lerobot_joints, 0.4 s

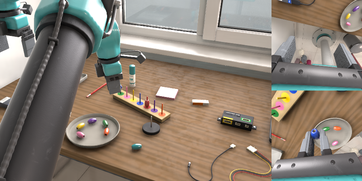R joints -23 65 71 -29 54 -87, 746 22 130, 5 -7 -100, -78 -63 0, 17. L joints -6 30 102 -25 53 22, 618 279 277, 0 0 -100, 0 -100 0, 94. Camera 28 -360 584, 80 34 -50, 39 -92 -1
{"right_j1.pos": -23.3, "right_j2.pos": 65.3, "right_j3.pos": 71.0, "right_j4.pos": -29.3, "right_j5.pos": 54.5, "right_j6.pos": -87.0, "right_grip.pos": 18, "left_j1.pos": -5.7, "left_j2.pos": 30.2, "left_j3.pos": 101.6, "left_j4.pos": -25.2, "left_j5.pos": 53.0, "left_j6.pos": 21.8, "left_grip.pos": 100}

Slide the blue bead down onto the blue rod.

{"right_j1.pos": -22.6, "right_j2.pos": 67.8, "right_j3.pos": 70.9, "right_j4.pos": -51.1, "right_j5.pos": 53.7, "right_j6.pos": -76.8, "right_grip.pos": 15, "left_j1.pos": -5.7, "left_j2.pos": 30.2, "left_j3.pos": 101.6, "left_j4.pos": -25.2, "left_j5.pos": 53.0, "left_j6.pos": 21.8, "left_grip.pos": 100}
